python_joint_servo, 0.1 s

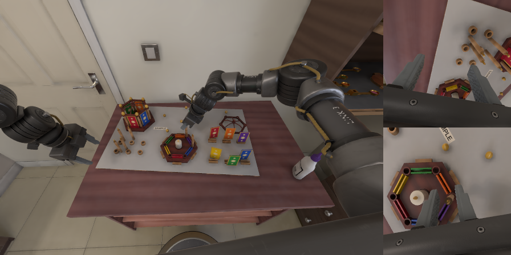R joints 89 18 -107 83 -46 -1 -85, 625 -51 119, 23 40 -89, 87 -50 0, 26. L joints 85 58 -82 119 -79 -4 50, 482 316 182, 18 -21 -96, 96 -16 22, 70. Torso joints 833. Base. Camera 128 -11 665, 65 -10 -75, -15 -99 0
right.servo_j([1.552, 0.322, -1.865, 1.451, -0.798, -0.023, -1.488])
right.gripper.move(0.026)
left.servo_j([1.478, 1.013, -1.434, 2.081, -1.372, -0.071, 0.869])
left.gripper.move(0.070)
torso.move(0.833)
base.move(0.000, 0.000, 0.000)

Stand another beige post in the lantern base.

right.servo_j([1.630, 0.360, -1.851, 1.519, -0.869, 0.027, -1.474])
right.gripper.move(0.020)
left.servo_j([1.567, 0.796, -1.620, 1.813, -1.387, -0.060, 1.004])
left.gripper.move(0.030)
torso.move(0.836)
